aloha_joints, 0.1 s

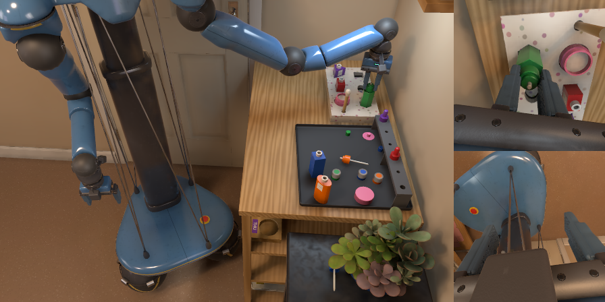R joints 8 -42 128 0 -94 12, 148 -225 727, -14 2 -99, -35 -94 3, 94. L joints 74 49 62 0 -111 62, 243 800 943, 0 0 -100, -69 -72 0, 27. Torso joints 637. Base. Camera 1098 -107 1821, -65 25 -72, 40 91 -5
[1.300, 0.850, 1.079, 0.002, -1.930, 1.079, 0.28, 0.139, -0.733, 2.234, 0.001, -1.641, 0.217, 1.00, 0.637, 0.000, 0.000, 0.000]

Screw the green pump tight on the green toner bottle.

[1.301, 0.844, 1.087, 0.005, -1.925, 0.574, 0.18, 0.137, -0.733, 2.235, 0.001, -1.641, 0.219, 1.00, 0.637, 0.000, 0.000, 0.000]
